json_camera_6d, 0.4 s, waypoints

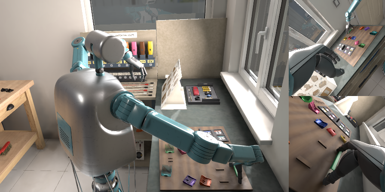R 446 370 1154, 5 89 45, 3 -45 89, 96, tips 15 -14 122, 21 102 125, 3 111 124. L -40 -102 1421, 5 90 44, -95 -9 30, 30, tips 15 -24 125, 21 -69 125, 4 -69 125. Base. Camera 878, -5 -90 -44
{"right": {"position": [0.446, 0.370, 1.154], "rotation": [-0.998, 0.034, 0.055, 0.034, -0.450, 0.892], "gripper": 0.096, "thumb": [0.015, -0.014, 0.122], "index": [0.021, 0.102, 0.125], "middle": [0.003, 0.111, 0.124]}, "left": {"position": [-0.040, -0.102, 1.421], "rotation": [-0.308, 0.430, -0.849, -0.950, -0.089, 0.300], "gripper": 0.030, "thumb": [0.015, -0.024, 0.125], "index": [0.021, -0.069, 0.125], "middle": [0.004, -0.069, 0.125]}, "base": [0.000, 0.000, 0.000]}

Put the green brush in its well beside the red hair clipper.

{"right": {"position": [0.448, 0.339, 1.141], "rotation": [-0.998, 0.031, 0.058, 0.037, -0.451, 0.892], "gripper": 0.092, "thumb": [0.015, -0.013, 0.123], "index": [0.021, 0.106, 0.124], "middle": [0.004, 0.108, 0.124]}, "left": {"position": [-0.040, -0.102, 1.421], "rotation": [-0.308, 0.430, -0.849, -0.950, -0.089, 0.300], "gripper": 0.030, "thumb": [0.015, -0.024, 0.125], "index": [0.021, -0.069, 0.125], "middle": [0.004, -0.069, 0.125]}, "base": [0.000, 0.000, 0.000]}
